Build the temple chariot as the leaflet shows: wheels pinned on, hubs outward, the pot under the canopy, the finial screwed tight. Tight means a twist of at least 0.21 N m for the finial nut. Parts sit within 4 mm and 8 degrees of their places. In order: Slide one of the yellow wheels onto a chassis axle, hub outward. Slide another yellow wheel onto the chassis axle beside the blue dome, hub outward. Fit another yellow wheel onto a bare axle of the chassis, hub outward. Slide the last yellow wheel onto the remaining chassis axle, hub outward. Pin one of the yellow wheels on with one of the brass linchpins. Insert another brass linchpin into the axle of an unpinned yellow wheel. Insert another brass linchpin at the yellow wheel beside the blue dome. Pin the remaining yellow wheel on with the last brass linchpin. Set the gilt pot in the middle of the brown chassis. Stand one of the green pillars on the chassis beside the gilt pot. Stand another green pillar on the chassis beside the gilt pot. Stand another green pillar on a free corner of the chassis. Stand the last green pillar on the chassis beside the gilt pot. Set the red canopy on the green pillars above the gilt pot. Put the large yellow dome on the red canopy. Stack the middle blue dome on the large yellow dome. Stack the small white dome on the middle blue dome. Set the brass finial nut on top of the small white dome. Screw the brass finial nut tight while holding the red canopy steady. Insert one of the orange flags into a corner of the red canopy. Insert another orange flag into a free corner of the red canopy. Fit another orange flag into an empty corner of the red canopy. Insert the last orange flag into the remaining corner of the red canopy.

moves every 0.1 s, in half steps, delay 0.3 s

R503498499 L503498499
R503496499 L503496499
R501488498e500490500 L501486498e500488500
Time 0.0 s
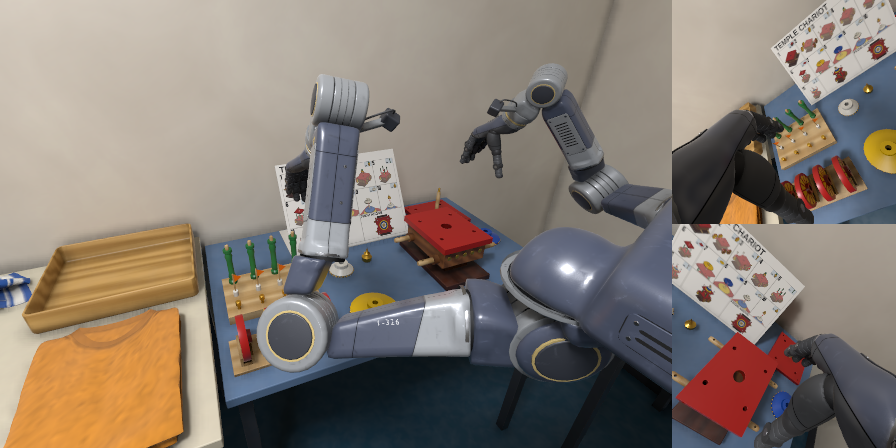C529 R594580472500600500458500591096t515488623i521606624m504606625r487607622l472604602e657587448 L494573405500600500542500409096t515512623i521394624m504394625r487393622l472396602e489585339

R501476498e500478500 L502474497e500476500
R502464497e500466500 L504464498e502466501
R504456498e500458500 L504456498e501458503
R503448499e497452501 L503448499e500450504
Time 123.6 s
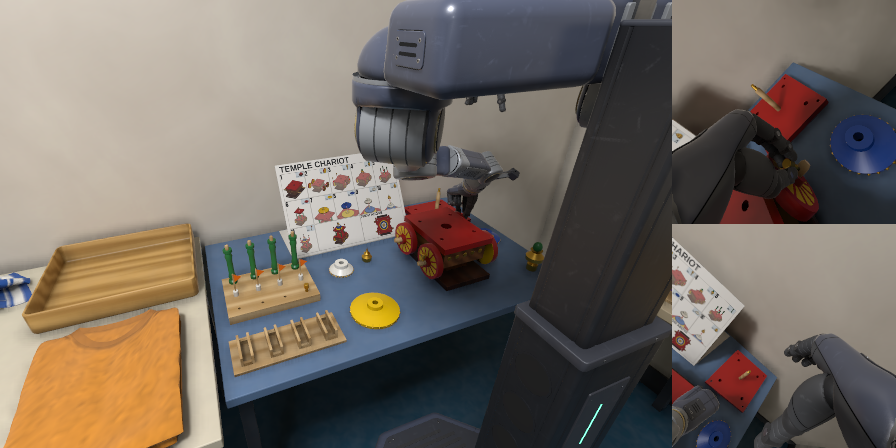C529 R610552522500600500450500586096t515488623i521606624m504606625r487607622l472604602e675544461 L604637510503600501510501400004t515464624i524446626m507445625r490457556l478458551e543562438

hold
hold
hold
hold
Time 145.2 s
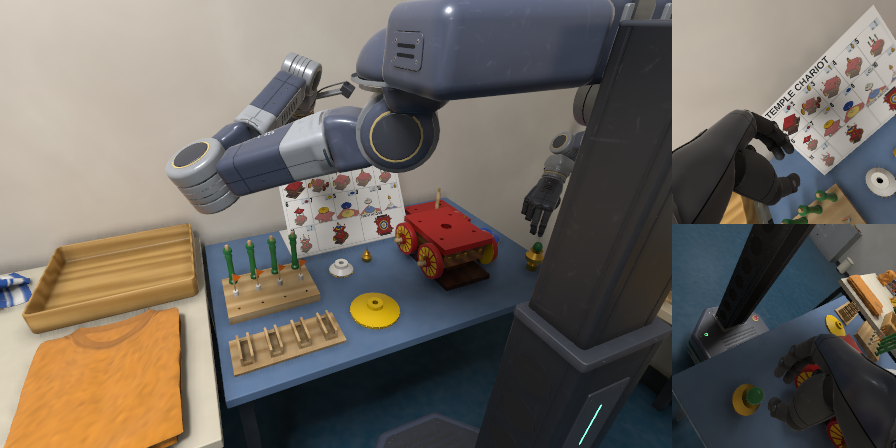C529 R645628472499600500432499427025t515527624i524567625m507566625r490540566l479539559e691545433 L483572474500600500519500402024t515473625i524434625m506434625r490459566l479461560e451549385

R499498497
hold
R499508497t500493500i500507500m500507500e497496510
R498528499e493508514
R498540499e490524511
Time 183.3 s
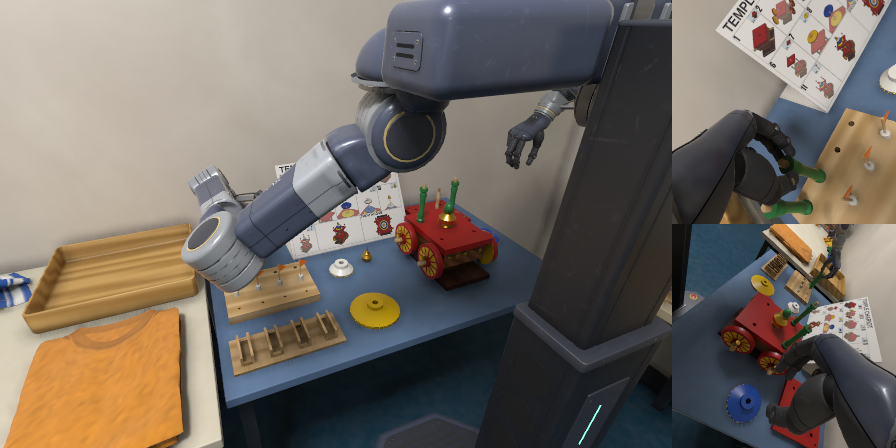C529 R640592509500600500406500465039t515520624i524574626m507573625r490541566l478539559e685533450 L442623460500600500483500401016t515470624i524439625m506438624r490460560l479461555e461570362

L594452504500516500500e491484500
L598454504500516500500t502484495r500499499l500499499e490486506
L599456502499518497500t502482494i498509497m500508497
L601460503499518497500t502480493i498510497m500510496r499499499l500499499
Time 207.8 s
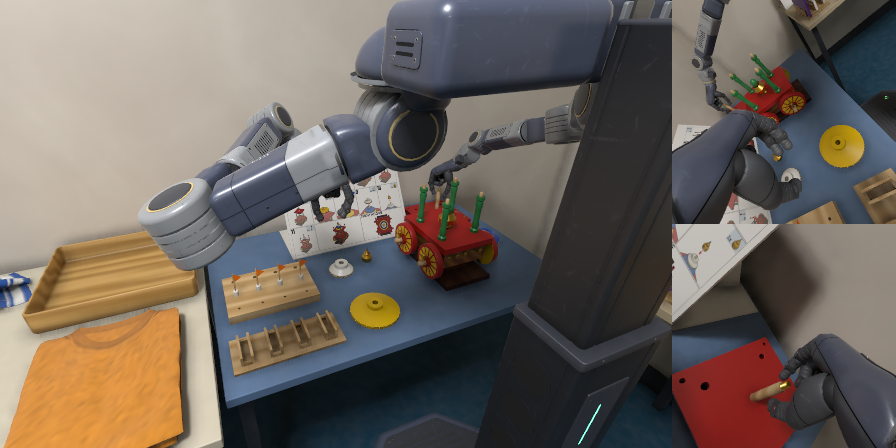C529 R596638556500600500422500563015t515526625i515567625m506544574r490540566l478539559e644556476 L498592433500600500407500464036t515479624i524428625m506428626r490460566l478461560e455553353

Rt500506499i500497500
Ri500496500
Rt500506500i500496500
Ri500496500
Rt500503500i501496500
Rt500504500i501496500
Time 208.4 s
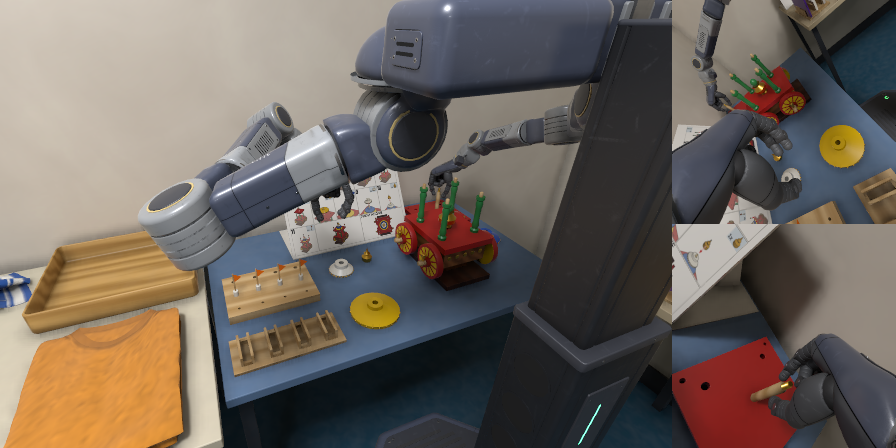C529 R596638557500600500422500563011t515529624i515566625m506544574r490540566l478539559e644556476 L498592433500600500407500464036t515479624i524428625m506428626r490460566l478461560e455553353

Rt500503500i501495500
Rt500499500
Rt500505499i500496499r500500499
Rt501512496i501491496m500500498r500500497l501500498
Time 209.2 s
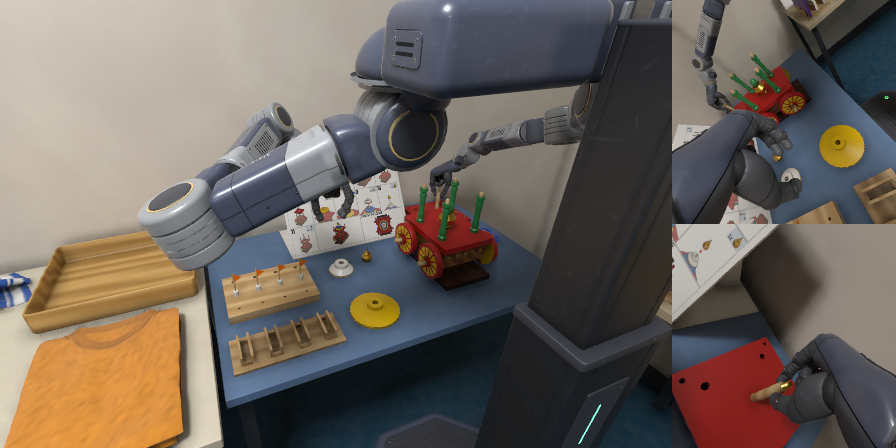C529 R596638557500600500422500563002t515534624i516558625m506544573r490540565l479539558e644556476 L498592433500600500407500464036t515479624i524428625m506428626r490460566l478461560e455553353

R499494497m500500497r500500497l500500498
R500474496m500500497r500500497l500500498
R502450496500498500500
R501428489500494500500m500500497r500501497l500501498
R499414479500490500500e539446501
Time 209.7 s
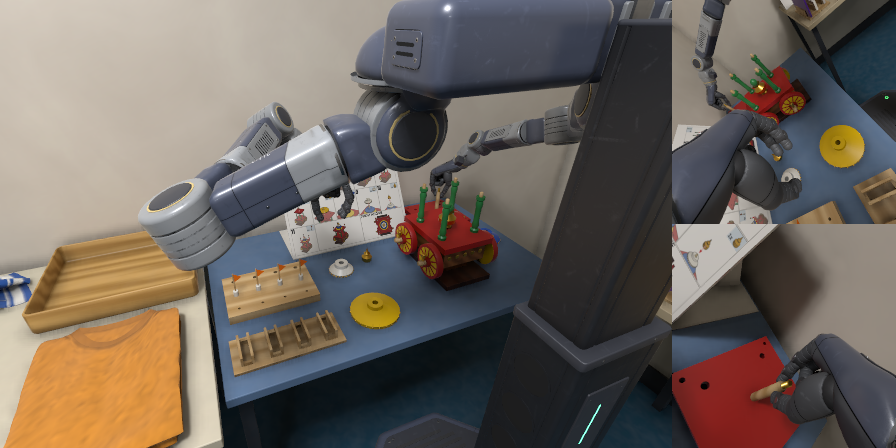C529 R596638556500600500422500563001t515535624i516558625m506544569r490540561l479540555e644556476 L498592433500600500407500464036t515479624i524428625m506428626r490460566l478461560e455553353

R497402474500486500500m500500497l500501498e540438500
R494400471500484500500e535440497
R494400471500482500500m500501498r499501499l500501499e529444494
R496398471500482500500e521446497
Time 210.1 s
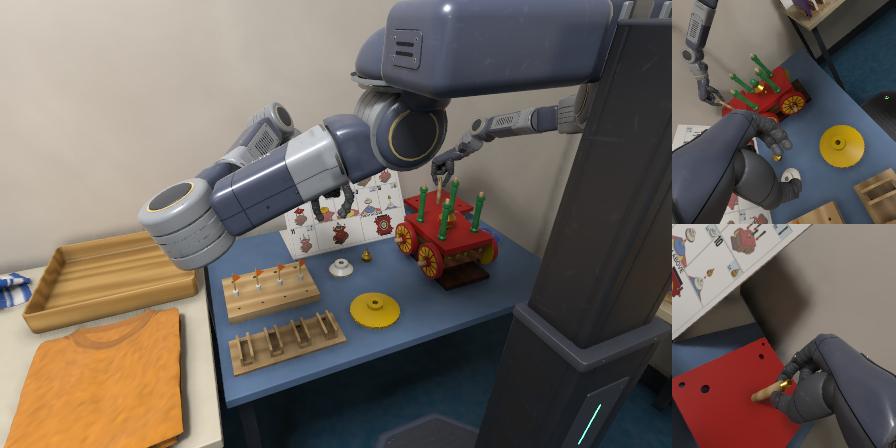C529 R596625555500600500420500560001t515536624i516559625m506544565r490541558l479541552e652548476 L498592433500600500407500464036t515479624i524428625m506428626r490460566l478461560e455553353

R496398471497484501500e519450494
R493396472497484501500r500502499e513450495
R494398471499484502500e509450495
R494400471500482500500
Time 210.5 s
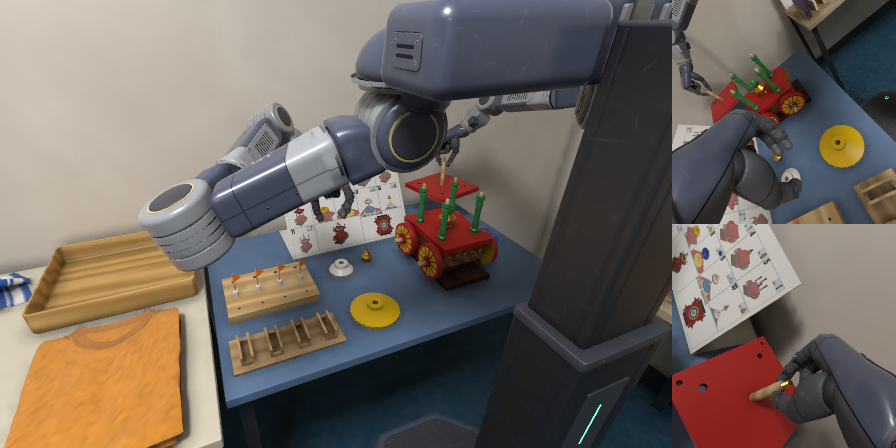C529 R595603548501600501413500549002t515536624i516559625m506545563r490542556l478542551e660535474 L498592433500600500407500464036t515479624i524428625m506428626r490460566l478461560e455553353

R492412461500476500500
R491422451500470500500
R491446446498468499500e506480492
R490468444497466501500e501488498
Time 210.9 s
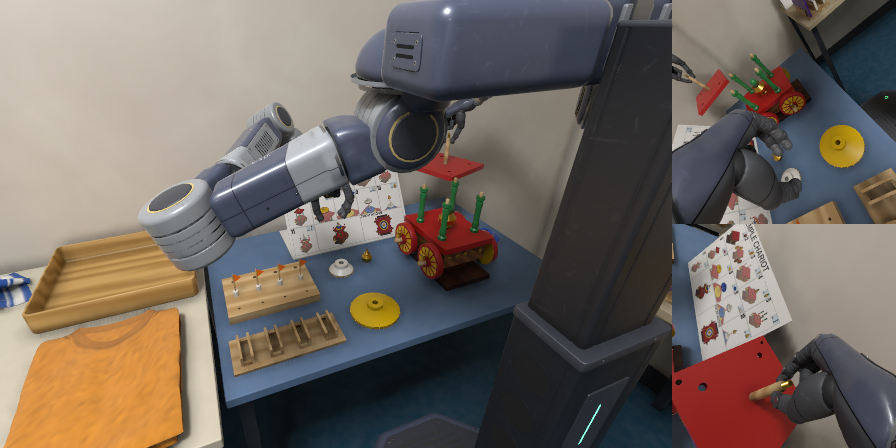C529 R593582542500600501407500537002t515536624i516559625m506545563r490543556l478542551e663523472 L498592433500600500407500464036t515479624i524428625m506428626r490460566l478461560e455553353

R491482442499464502500e503498499
R491490442500466500500
R490494444500468500500
R490496448498468499500
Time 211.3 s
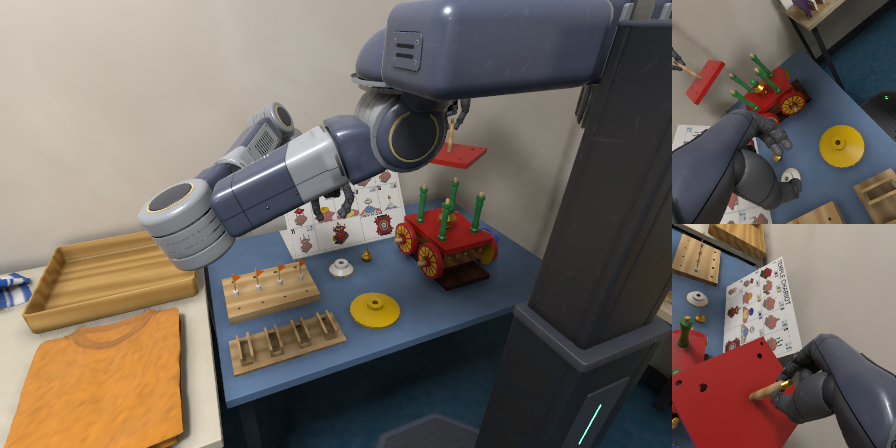C529 R591570531500600500401500514002t515536624i516559625m506545563r490543556l478542551e665519470 L498592433500600500407500464036t515479624i524428625m506428626r490460566l478461560e455553353

R493494459498474499500
R496496471500484500500
R499498484499492502500
R499496493
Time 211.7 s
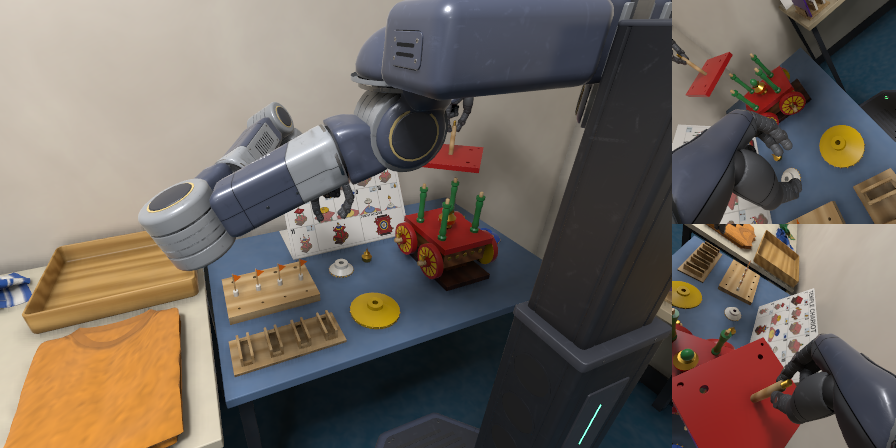C529 R589569521500600501400500491002t515536624i516559625m506545563r490543556l478542551e667520470 L498592433500600500407500464036t515479624i524428625m506428626r490460566l478461560e455553353

Re497494501
hold
hold
R499498484501492498500
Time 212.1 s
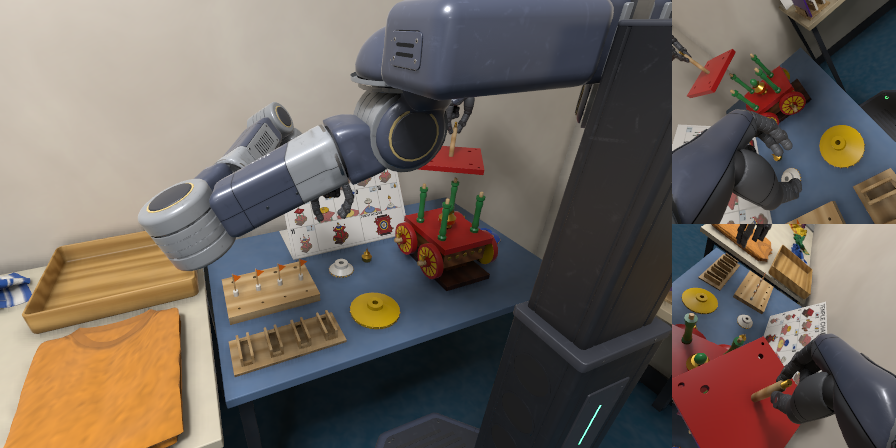C529 R588568516500600500402500480002t515536624i516559625m506545563r490543556l478542551e667521469 L498592433500600500407500464036t515479624i524428625m506428626r490460566l478461560e455553353

R497496470501482498500
R492494456500474500500
R490494448500470500500e496500503
R490496444500466500500e493498505
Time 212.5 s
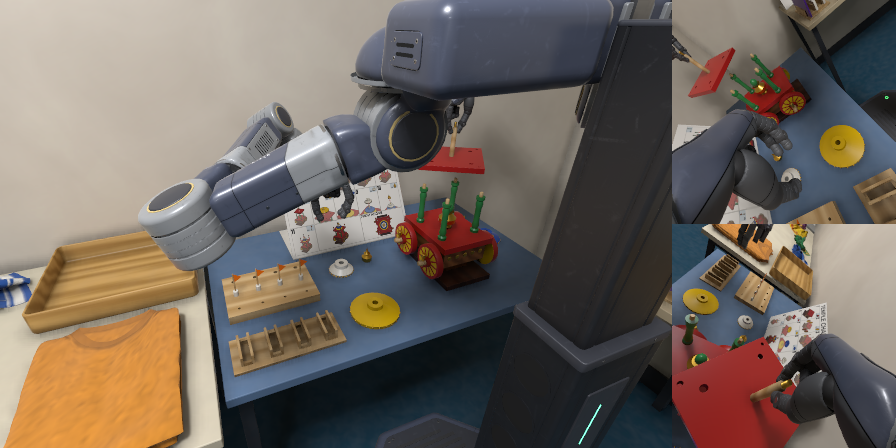C529 R588568515500600500402500478002t515536624i516559625m506545563r490543556l478542551e667520469 L498592433500600500407500464036t515479624i524428625m506428626r490460566l478461560e455553353

R491496442498466499500e493500505
R491494442498466499500e493502505
R491494442500464500500e489502508
R490496444500466500500e489502508
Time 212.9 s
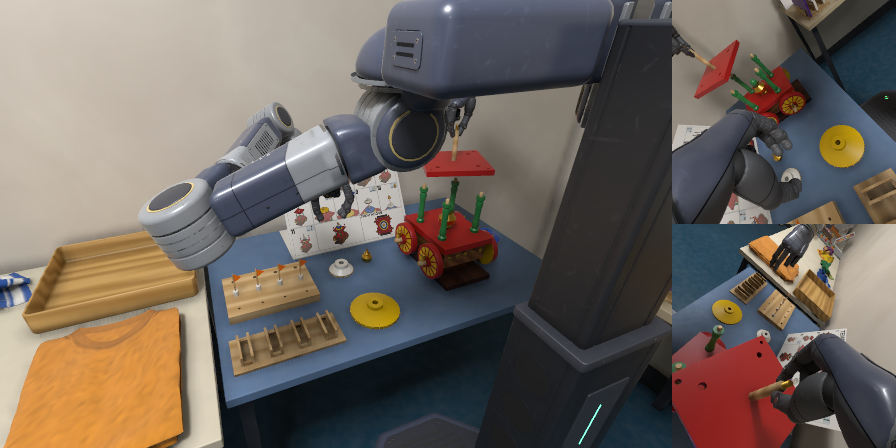C529 R586568505500600501410501457002t515536624i516559625m506545563r490543556l478542551e667521470 L498592433500600500407500464036t515479624i524428625m506428626r490460566l478461560e455553353

R491498446499468502500e489504508
R490510453496474503500e492512507
R490524462494484504500e495524506
R495534478495492502500e498526504
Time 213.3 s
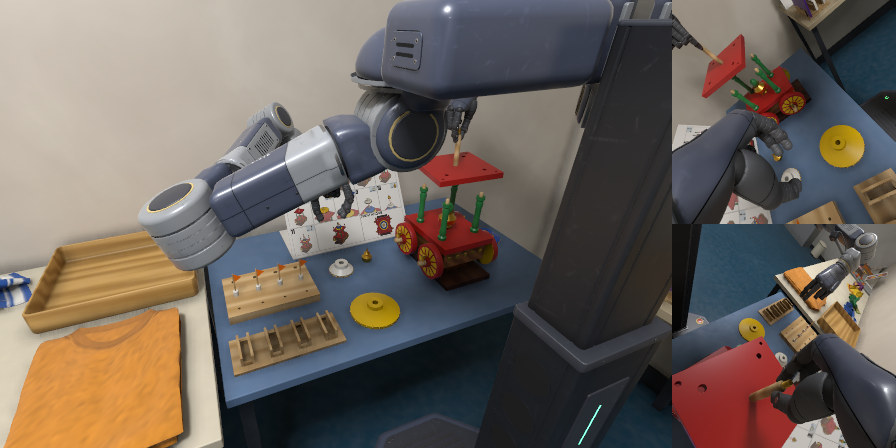C529 R584567492501600501424501435002t515536624i516559625m506545563r490543556l478542551e665521471 L498592433500600500407500464036t515479624i524428625m506428626r490460566l478461560e455553353

R500532491e499518502
R503518499500500500500e503510499
R503504499t503516495e500502500
hold
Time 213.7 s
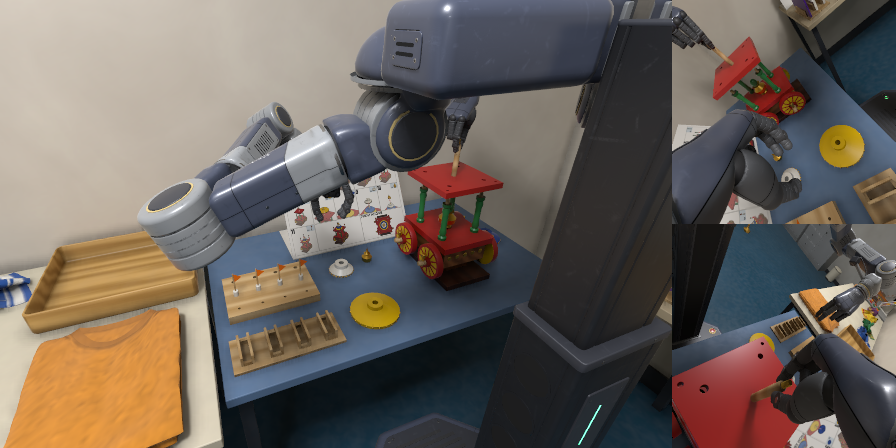C529 R582572484498600497434497425002t515536624i516559625m506545563r490543556l478542551e664525472 L498592433500600500407500464036t515479624i524428625m506428626r490460566l478461560e455553353

hold
R501498498
R500500500499502497500
R500502500
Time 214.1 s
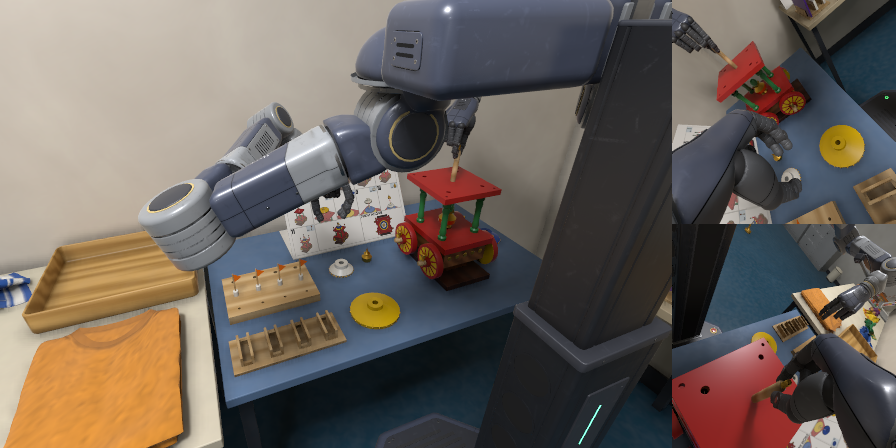C529 R582575484498600497434497425002t515536624i516559625m506545563r490543556l478542551e664526472 L498592433500600500407500464036t515479624i524428625m506428626r490460566l478461560e455553353

R501502498499502497500
R501502498
R501502498
R501502498
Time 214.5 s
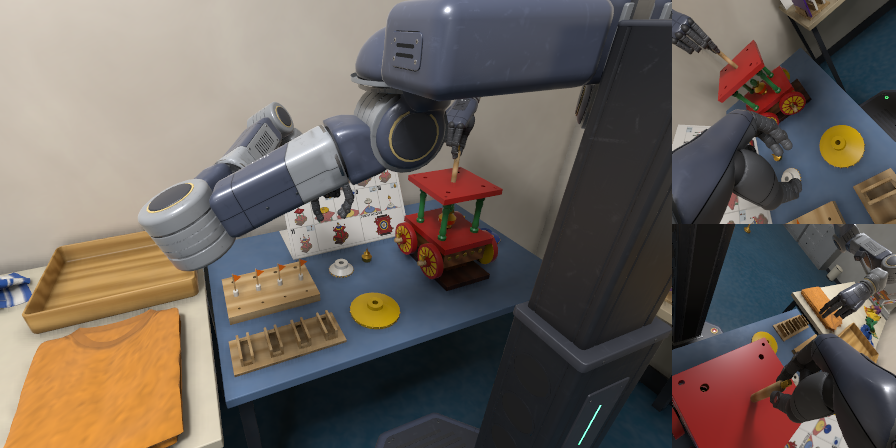C529 R582576485500600497433498425002t516536624i516559625m506545563r490543556l478542551e664526472 L498592433500600500407500464036t515479624i524428625m506428626r490460566l478461560e455553353

R501502498
hold
hold
R502498496
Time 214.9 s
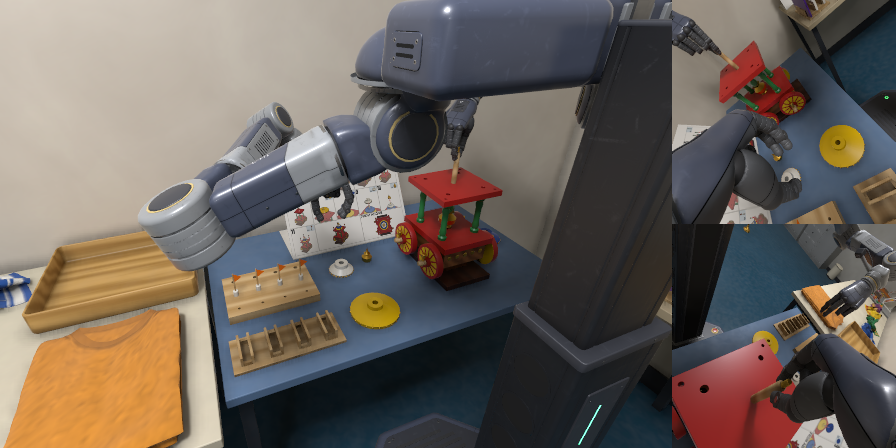C529 R582577485500600497433498426002t516536624i516559625m506545563r490543556l478542551e664527472 L498592433500600500407500464036t515479624i524428625m506428626r490460566l478461560e455553353

hold
hold
R501492498
R501486498
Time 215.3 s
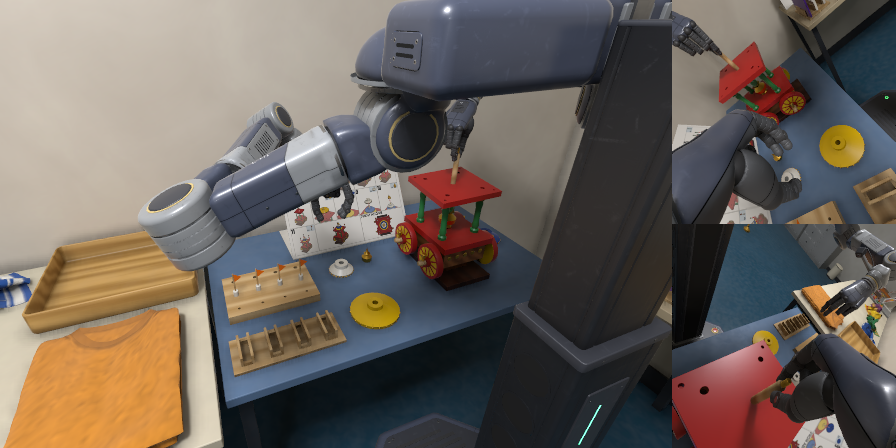C529 R582577485500600497433498426002t516536624i516559625m506545563r490543556l478542551e664527472 L498592433500600500407500464036t515479624i524428625m506428626r490460566l478461560e455553353

R501484498
R501484498
hold
hold
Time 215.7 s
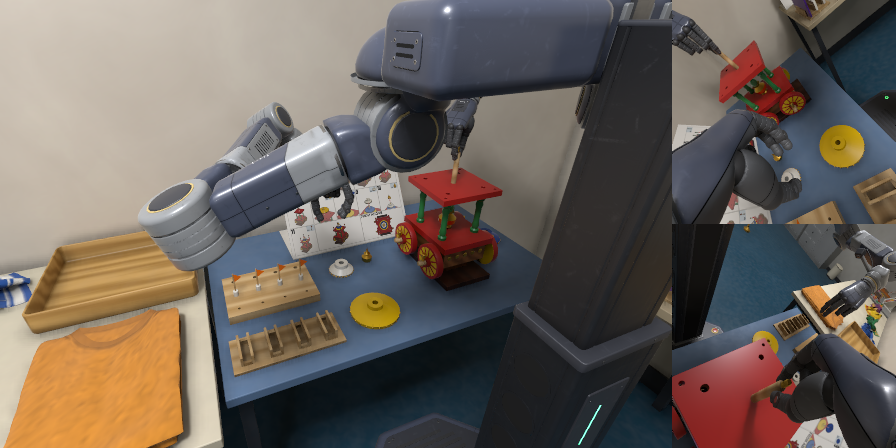C529 R582577485500600497433498426002t516536624i516559625m506545563r490543556l478542551e664526472 L498592433500600500407500464036t515479624i524428625m506428626r490460566l478461560e455553353

hold
R501498498500496500500
R501500498500494500500
R499502497500494500500
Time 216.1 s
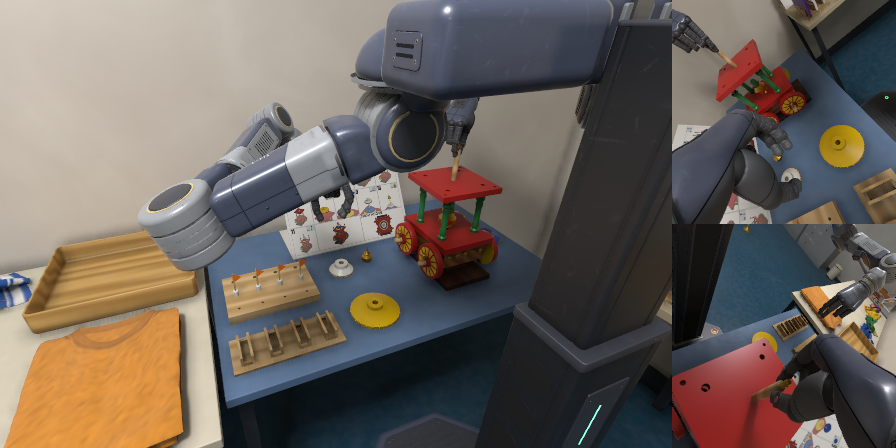C529 R582574485500600497433498426002t516536624i516559625m506545563r490543556l478542551e663526472 L498592433500600500407500464036t515479624i524428625m506428626r490460566l478461560e455553353

hold
R502500496500498500500
hold
hold
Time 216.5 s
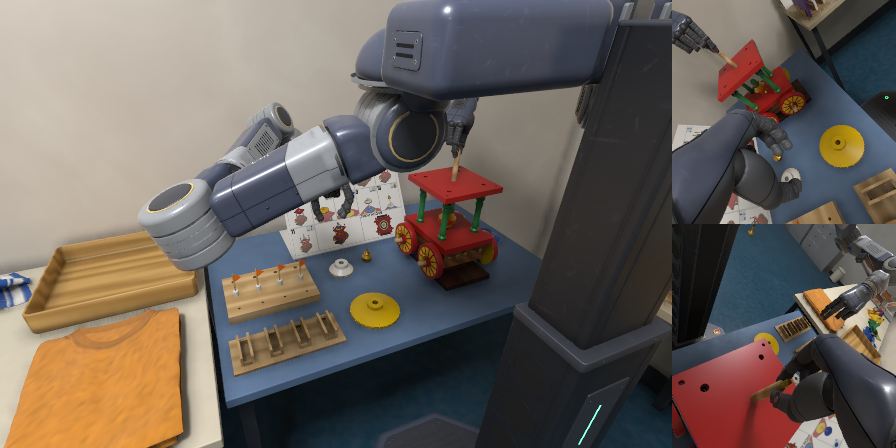C529 R582575485501600497435498424002t516536624i516559625m506545563r490543556l478542551e663526473 L498592433500600500407500464036t515479624i524428625m506428626r490460566l478461560e455553353

R501496498
hold
R501498498501500503500
R503502499503500504500
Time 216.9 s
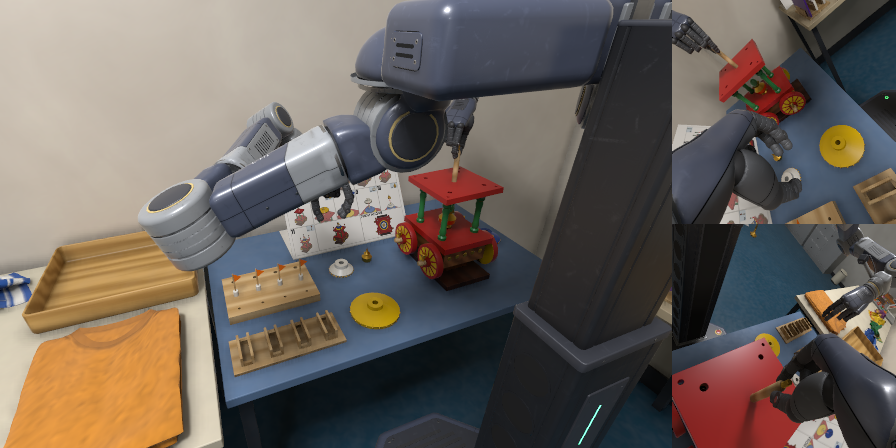C529 R582575485501600496436498423002t516536624i516559625m506545563r490543556l478542551e662527473 L498592433500600500407500464036t515479624i524428625m506428626r490460566l478461560e455553353

R504504497e504496497
R504504497
R503504499
R501502498
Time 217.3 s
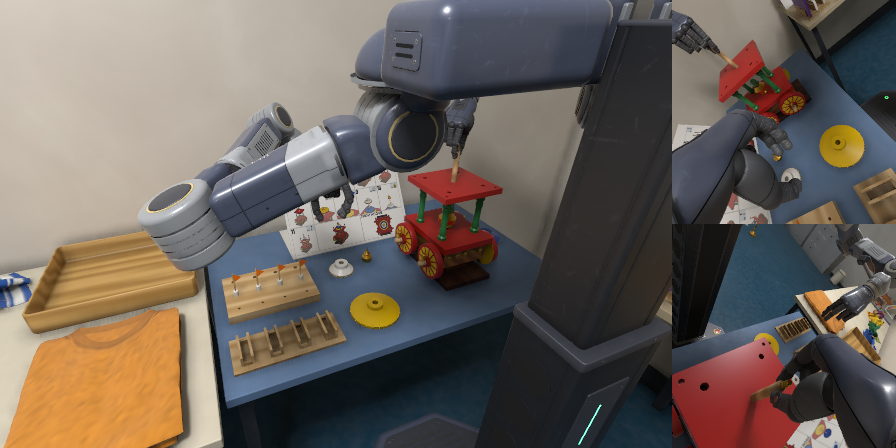C529 R582576485499600497436497423002t516536624i516559625m506545563r490543556l478542551e663527473 L498592433500600500407500464036t515479624i524428625m506428626r490460566l478461560e455553353

hold
R501498498
R501498498
hold
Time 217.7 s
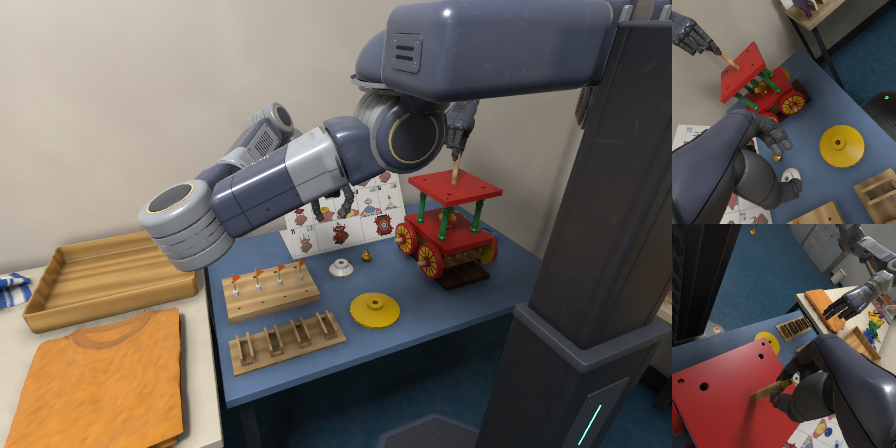C529 R582577485499600498436498423002t516536624i516559625m506545563r490543556l478542551e663527472 L498592433500600500407500464036t515479624i524428625m506428626r490460566l478461560e454553353

hold
hold
hold
R502500496
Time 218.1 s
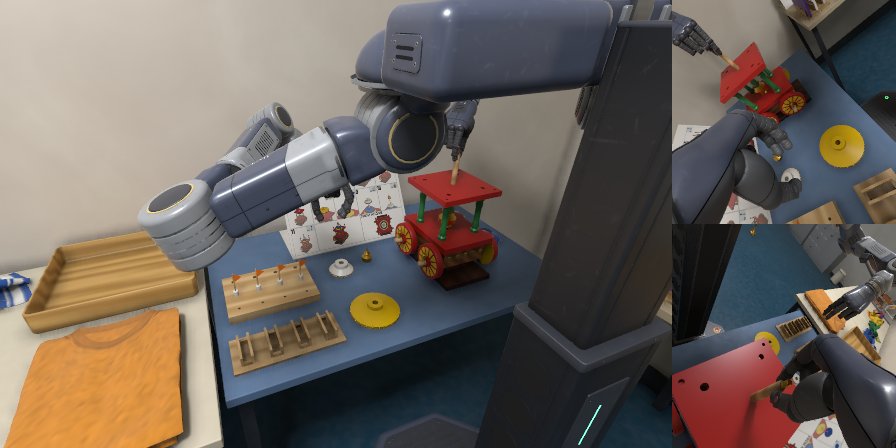C529 R582577485499600498436498423002t516536624i516559625m506545563r490543556l478542551e663527473 L498592433500600500407500464036t515479624i524428625m506428626r490460566l478461560e455553353

R502502496
R501504498
R501506498
R501506498
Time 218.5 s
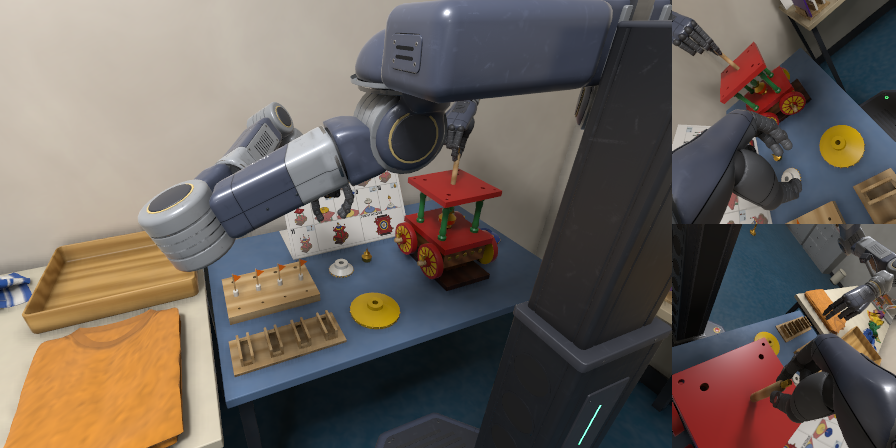C529 R582578485499600498436498423002t516536624i516559625m506545563r490543556l478542551e663527472 L498592433500600500407500464036t515479624i524428625m506428626r490460566l478461560e455553353

R501504498
R501502498
hold
hold
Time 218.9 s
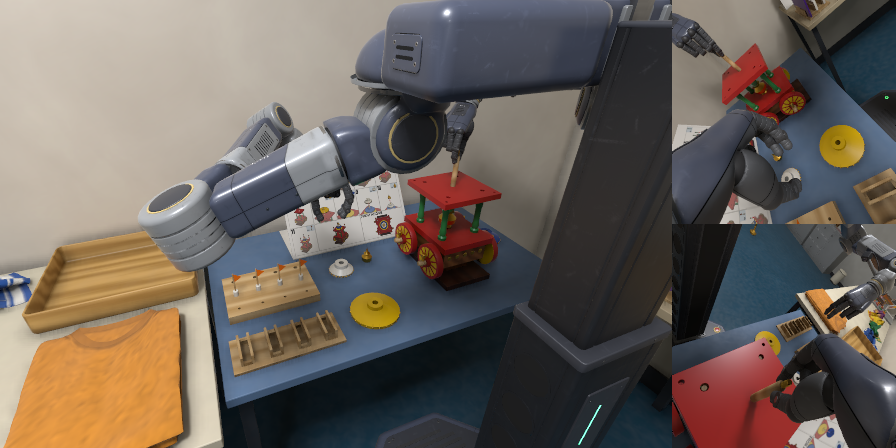C529 R582579485499600497436497423002t516536624i516559625m506545563r490543556l478542551e663528473 L498592433500600500407500464036t515479624i524428625m506428626r490460566l478461560e455553353

hold
R501500498t501511496i501488496 L512522497500506500500t500505500i500495501m500495500
Rt500503499i500497499 L527548495500514500500t500506500i500494501m500494500e504516515
Rt500499500i500501500 L538568494500522500500i500495500e505524522
Rt500498500i500502500 L545582495500526500500e508534529
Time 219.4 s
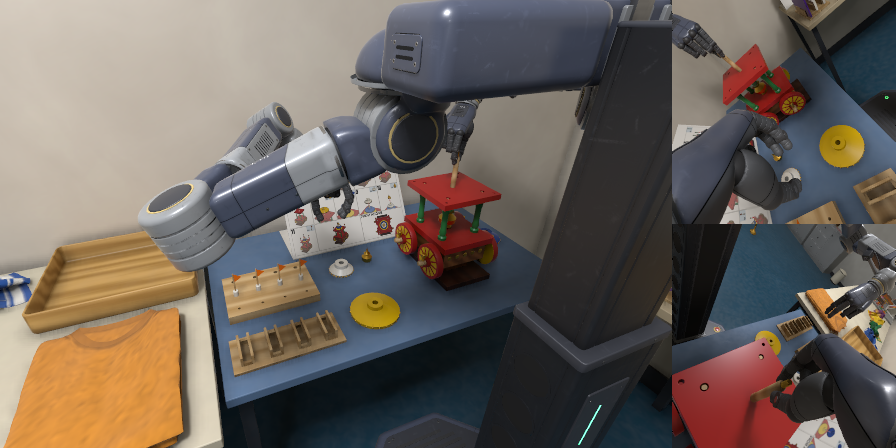C529 R582580485499600498436498423002t516536624i516559625m506545563r490543556l478542551e663529473 L498592433500600500407500464036t515479624i524428625m506428626r490460566l478461560e455553353

Rt500497500i500503500 L549590495500528500500e511540532
Rt500495500i500504500m500500501 L550592493502528501500e512540535
Rt500493500i500507500m500501503r500499502l500500503 L548592492502528501500e513538537
Ri499505500m500498506r500498506l501498505 L548590492500528500500
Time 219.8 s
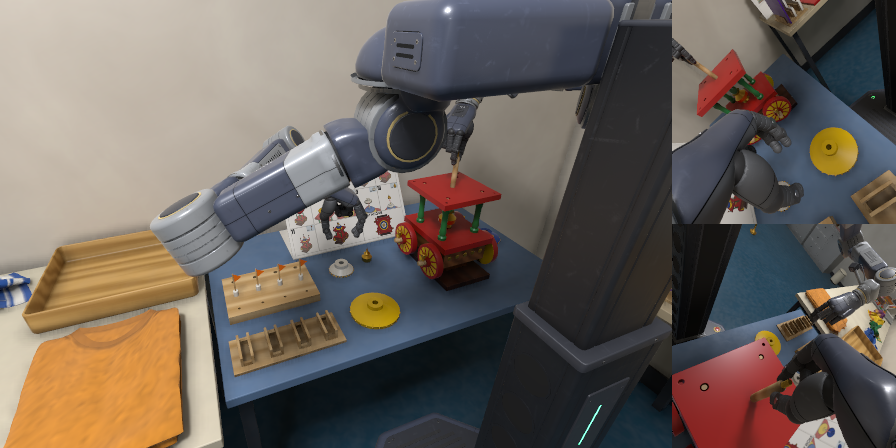C529 R582580485499600498436498423005t515534625i516561625m506545563r490543556l478542551e663528473 L506607432500600500402500478048t515484624i524422625m506422626r490460566l478461560e456559357

Rm500496506r500498504l501497505 L548586492500528500500
Rm500498506r500498506l501498504 L546582493502526501500
Rm500500505r500499505l500500503 L535564493502520501500
Rl500500502 L523544494500514500500
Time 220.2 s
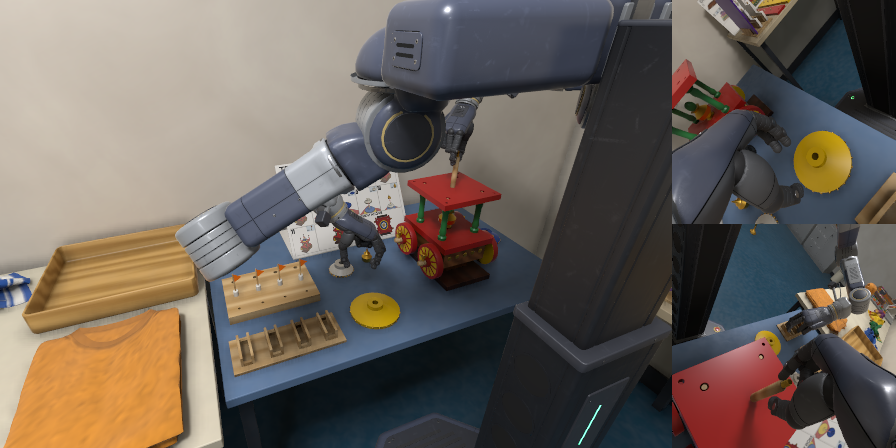C529 R582580485499600498436498423014t515527624i516567625m506545566r490542558l478541554e663528473 L516627431500600499400500500048t515485624i524422625m506422626r490460566l478461560e459568366

Rl500500502 L512522497
R502496496m500501502r500500501
R502482496
R501466498m500500501
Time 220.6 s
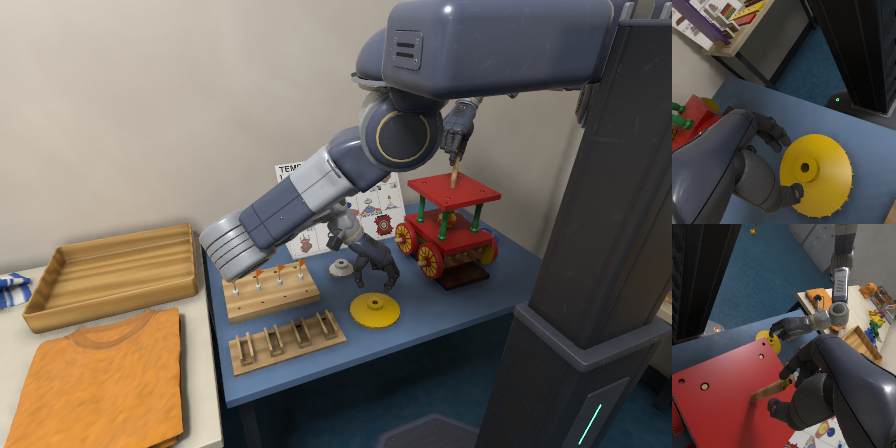C529 R582580485499600498436498423014t515526624i515568625m506543573r490540565l478540558e663528473 L524642430499600500401500516048t515485624i524422625m506422626r490460566l478461560e463574373

R501446498e497474501
R508436497e504466495
R533446492e522474482
R563466489502500501500e544484464
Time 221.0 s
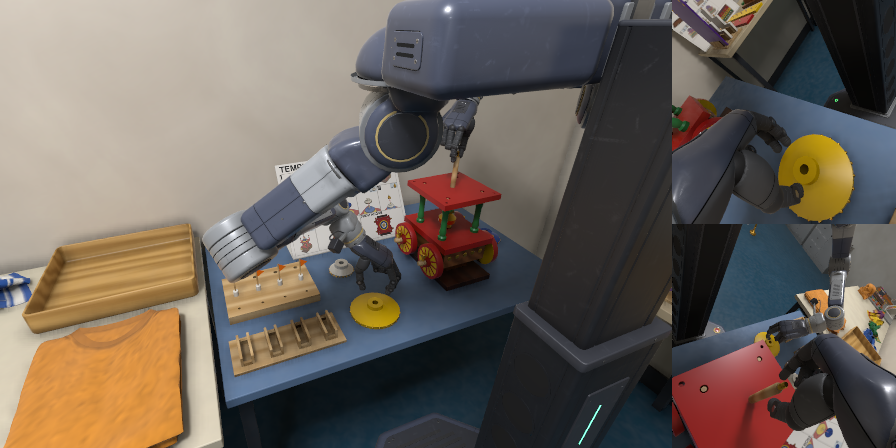C529 R582576485499600498436497423015t515526624i515568625m506544574r490540566l478539559e663527472 L525643430500600500401500516048t515485624i524422625m506422626r490460566l478461560e463575373

R582492487e553500455
R591512487501500498500e556512449
R594520486e553516446
R591520487501500498500e551512440
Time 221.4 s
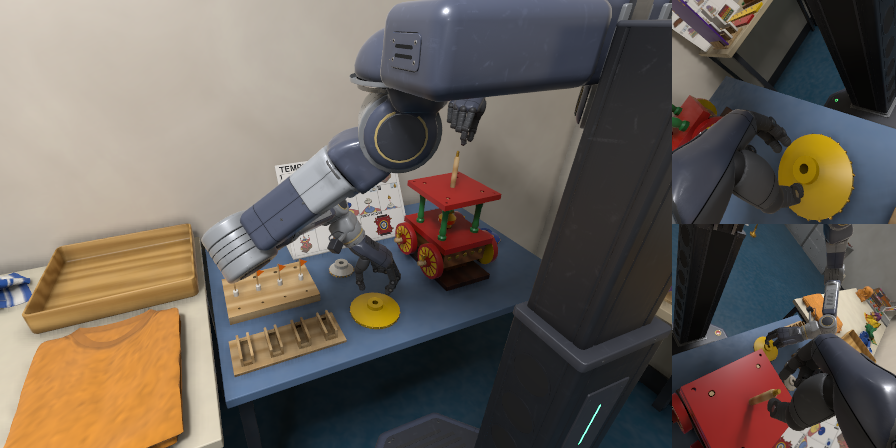C529 R589565484499600498436498423015t515526624i515568625m507543574r490540566l478539559e669521468 L525643430500600500401500516048t515485624i524422625m506422626r490460566l478461560e463575373

R587520487e544508441
R579518488501498498500e534506450
R563514489501498498500
R542508492
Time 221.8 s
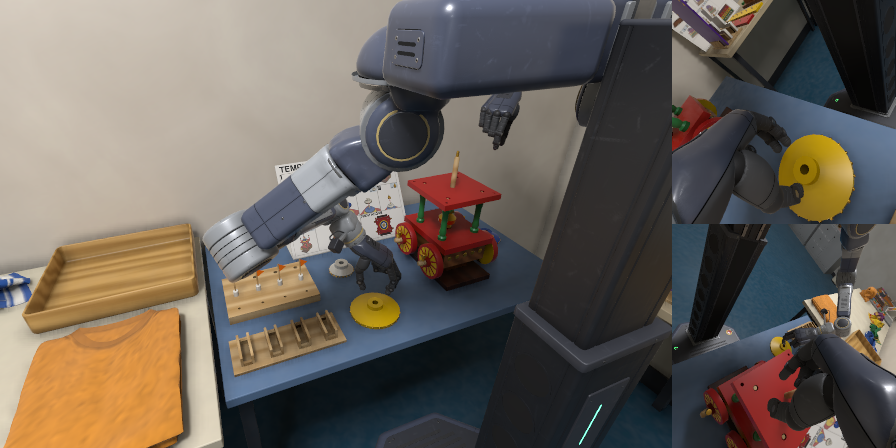C529 R610569481499600499436499423015t515526624i515568625m507543574r490540566l478539559e681524455 L525643430500600500401500516048t515485624i524422625m506422626r490460566l478461560e463574373

R521504494
hold
hold
hold
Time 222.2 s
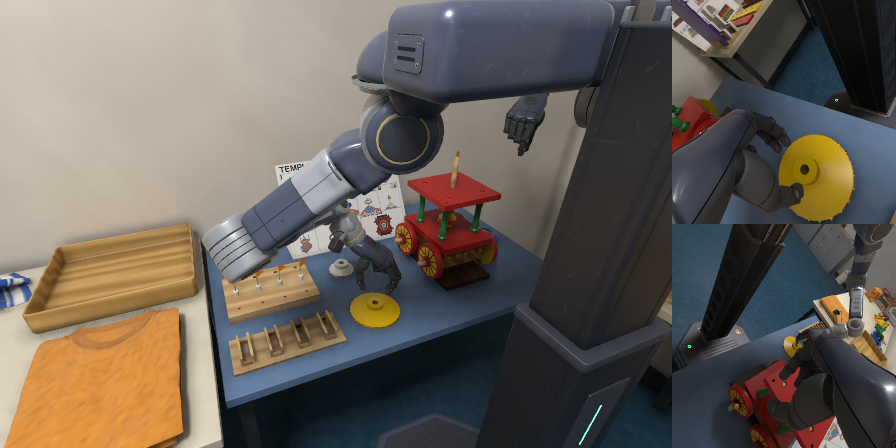C529 R624572480499600500436500423015t515526624i515568625m507543574r490540566l478539559e687526446 L525643430500600500401500516048t515485624i524422625m506422626r490460566l478461560e463575373

hold
L501518498500502500500e505500504
L499536497e508506506
L499544497e512512503
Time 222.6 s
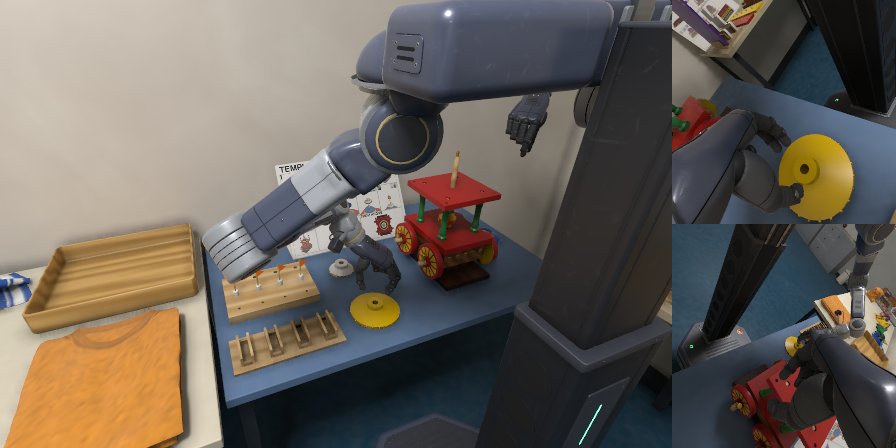C529 R624572479500600500436500423015t515526624i515568625m507543574r490540566l478539559e687526445 L525643430500600500401500516048t515485624i524422625m506422626r490460566l478461560e463575373

L499542497e513514502
L501534498e510512503
L501526498
L501512498
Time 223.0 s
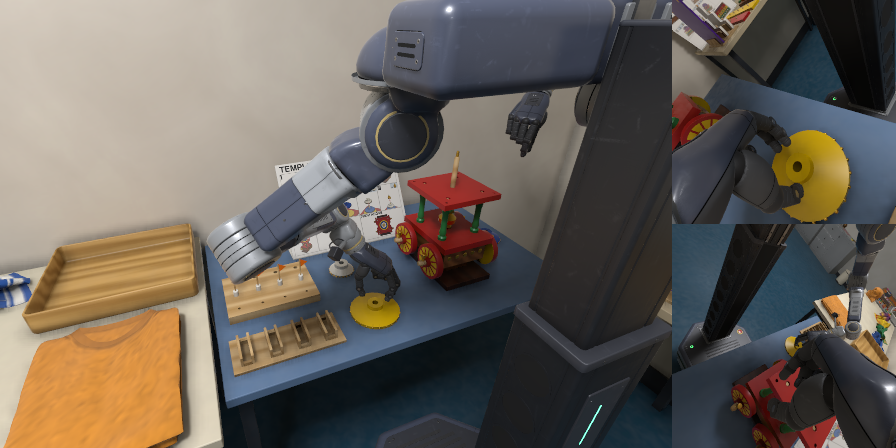C529 R624572479500600500436500423015t515526624i515568625m507543574r490540566l478539559e687525445 L525649430500600499401500517048t515485624i524422625m506422626r490460566l478461560e465576374

L499502497
hold
hold
Lt500493500i500505500m500505500
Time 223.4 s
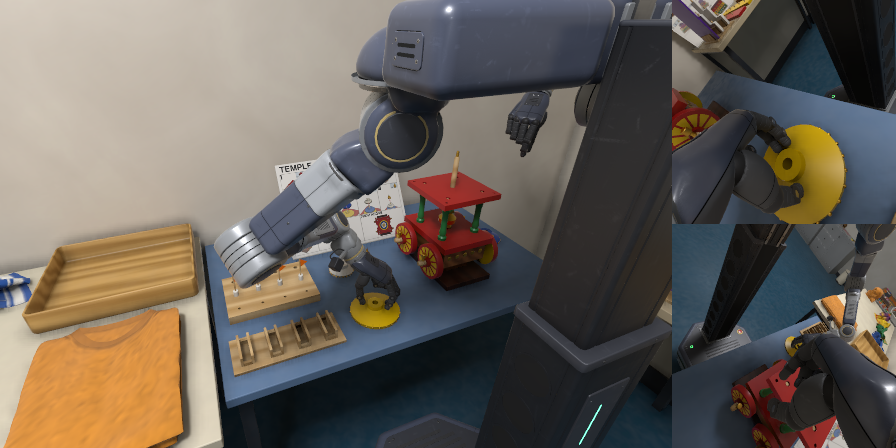C529 R624572479500600500437500423015t515526624i515568625m507543574r490540566l478539559e687526445 L525655430500600499401500517048t515485624i524422625m506422625r490460566l478461560e466578375

hold
Li500505500m500505500
Lt500501500i500505500m500505500
Lt500501500m500506500
Li500505500
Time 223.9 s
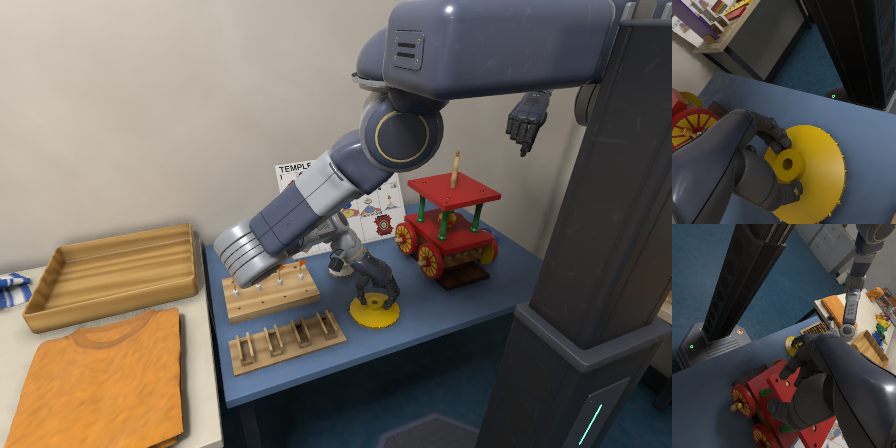C529 R624572479500600500436500423015t515526624i515568625m507543574r490540566l478539559e687526445 L525655430500600500401500517041t515480624i524425625m506424626r490460566l478461560e466578374

Li500505500m500506500
Li500505500m500506500
Li500503500m500506500
Li500499500m500507500
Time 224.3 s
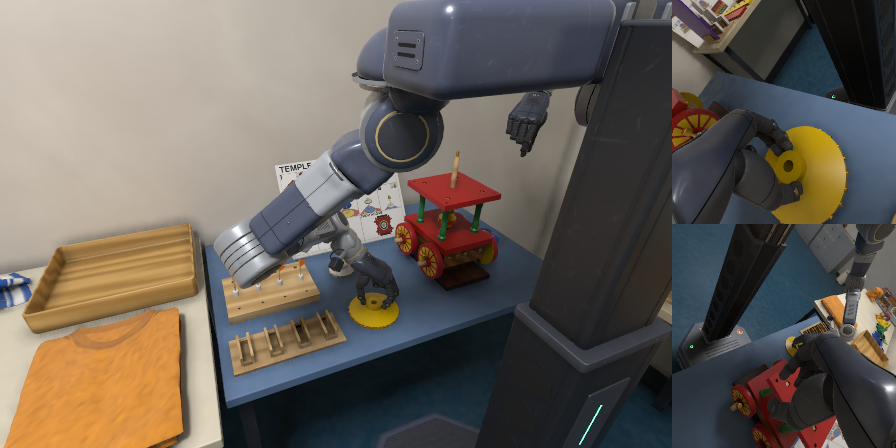C529 R625572479500600500436500423015t515526624i515568625m507543574r490540566l478539559e687526445 L525655430500600499401500517038t515482625i524430625m506427626r490460566l478461560e466578374

Li500499500m500507499
Lm500507499
Lm500508499
hold
Lm500508499
Lm500508499
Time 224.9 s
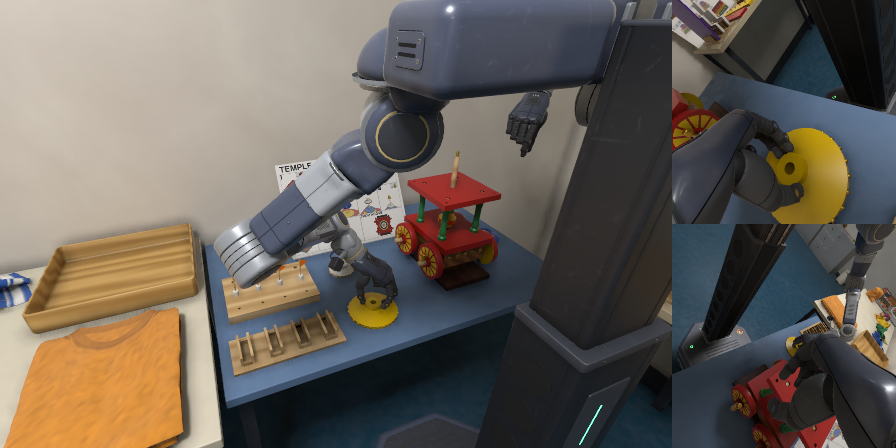C529 R625572479500600500436500423015t515526624i515568625m507543574r490540566l478539559e687526445 L525655430500600500401500517038t515484625i524432626m506432626r490460566l478461560e466578374

Lm500508499
Lm500508499
Lt501488499i499505499m500505498l500500499
L496506498t501480497i499508498m499508496r500500497l501500497
Lt502473494i499511497m499511495
Lm499512495r500500497
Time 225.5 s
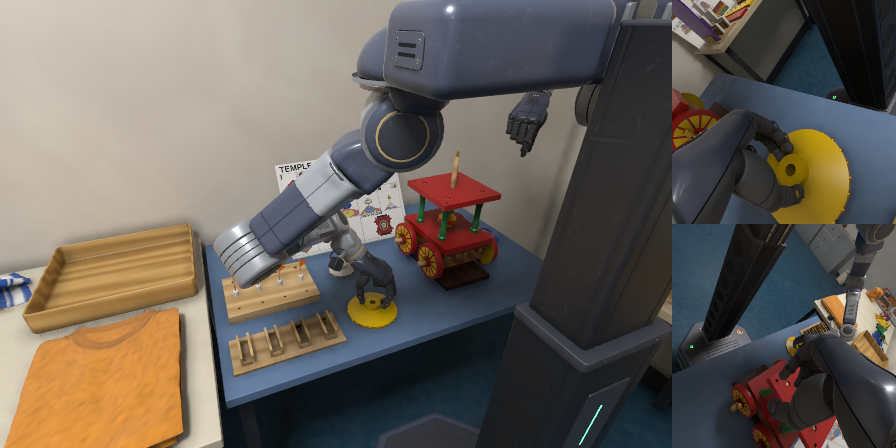C529 R625572479500600500436500423015t515526624i515568625m507543574r490540566l478539559e687526445 L525654430500600500401501517037t515486625i524432626m507437626r490460566l478461560e466578374

Lm500512495r500500497l501500498
Ll501500498
L500492500r500500497l500500498
L500470500502498501500i498509498m499512496r500500497l500500498
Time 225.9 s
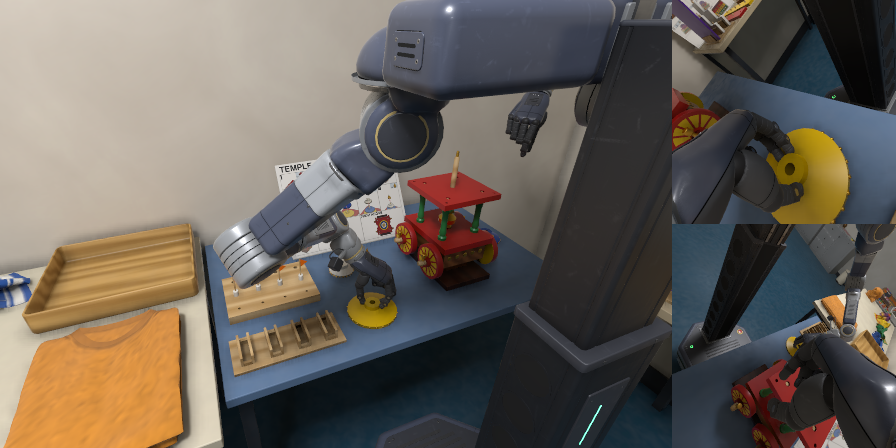C529 R624572479500600500436500423015t515526624i515568625m507543574r490540566l478539559e687526445 L525655430500600500401500517032t515483625i524436625m506437625r490460563l479461557e466578374

L510442507502494501500t501479496i498508498m499511496l500500498
L524424519500490500500t500483497i499507498m499510497r500499497l500499498
L534416530500488500500t500481497i499508498m499511496l500499498
L541412535500486500500t501478495i499509497m499512495e492486539
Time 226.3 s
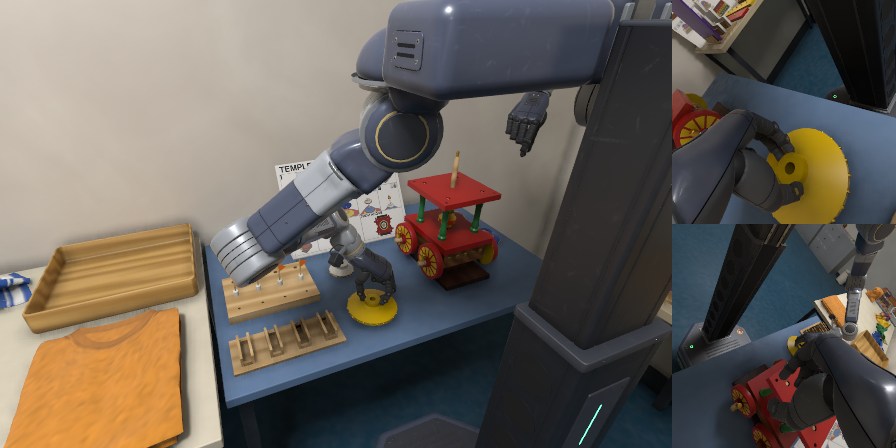C529 R624572480500600500436500423015t515526624i515568625m507543574r490540566l478539559e687526445 L525650430500600500401500516032t515482624i524435625m507436626r490460559l479461554e466577374

L542412536500484500500t501476495i498510497m500513495r500499499l500499499e493486546
L541410538501482498500e496486549
L540410537501484498500r499498499l500499499
L541410535500484500500
